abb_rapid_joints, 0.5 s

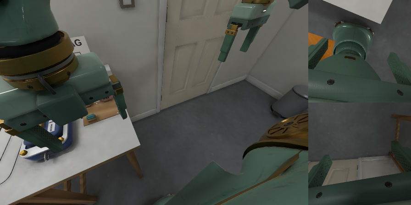R joints 31 126 -8 111 164 -112 48, 359 -459 265, -6 0 -100, 0 100 0, 110. L joints 150 12 -100 112 159 -91 118, 348 -7 243, 0 0 -100, 0 -100 0, 110. Torso joints 205. Base. Head -33 48. Camera 193 -43 435, 56 -36 -75, -55 -84 0
T_ROB_R: MoveAbsJ [31.4,126.3,-8.0,110.6,163.9,-112.1,48.4], vmax, fine, tool0;
T_ROB_R: g_MoveTo 110.0;
T_ROB_L: MoveAbsJ [150.0,12.0,-99.6,112.3,159.4,-90.7,117.8], vmax, fine, tool0;
T_ROB_L: g_MoveTo 110.0;
Set_torso [205.1];
Set_base [0.0,0.0,0.0];
Set_head [-33.3,48.4];

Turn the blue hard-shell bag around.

T_ROB_R: MoveAbsJ [31.3,124.9,-8.0,111.2,161.0,-109.0,45.9], vmax, fine, tool0;
T_ROB_L: MoveAbsJ [149.9,12.1,-99.6,112.3,159.4,-90.7,117.8], vmax, fine, tool0;
Set_base [0.1,-0.1,0.0];
